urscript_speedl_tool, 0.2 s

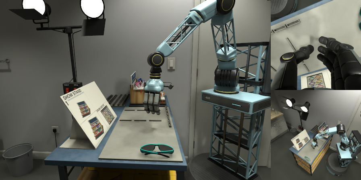R 97 319 909, -4 100 -6, -47 -7 -88, 11, tips 0 -18 176, 30 17 178, 0 16 178, -30 16 179. Base. Camera 452, -1 22 98, 100 3 0

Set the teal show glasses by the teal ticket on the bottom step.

speedl(in_tool([0.110, 0.244, 0.055, -0.01, 0.04, -0.46]), a=5)
rq_move(237)
set_thumb([0.000, 0.000, 0.000])
set_index([0.000, 0.000, 0.000])
set_middle([0.000, 0.000, 0.000])
set_ring([0.000, 0.000, 0.000])
set_base([0.000, 0.000, 0.00])
